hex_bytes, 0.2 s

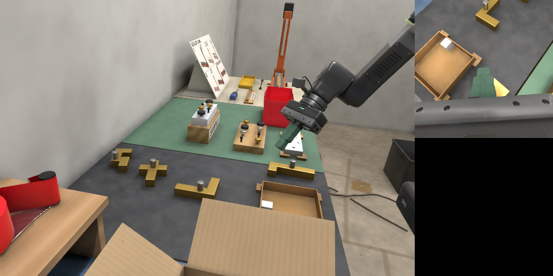R 214 340 707, -58 75 -33, -49 0 87, 0. Base. Camera 450, 2 42 91, 100 -5 0

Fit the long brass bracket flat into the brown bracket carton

7DE8067DF7F78087FBFF0800800800
